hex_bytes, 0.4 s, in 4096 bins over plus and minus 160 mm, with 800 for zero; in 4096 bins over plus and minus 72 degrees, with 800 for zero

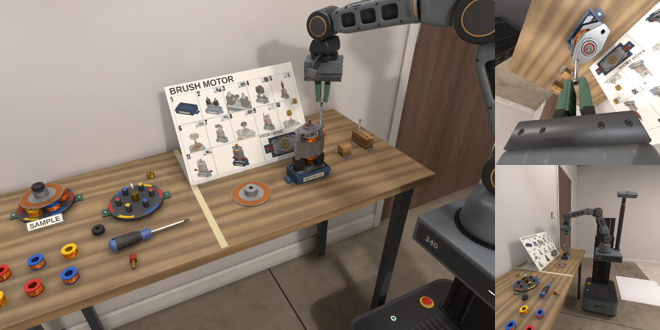R 182 390 908, 2 100 0, -96 2 27, 9. Base. Camera 634, -3 56 83, 100 6 0

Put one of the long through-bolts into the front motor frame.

80380186C800800800FFF800800800
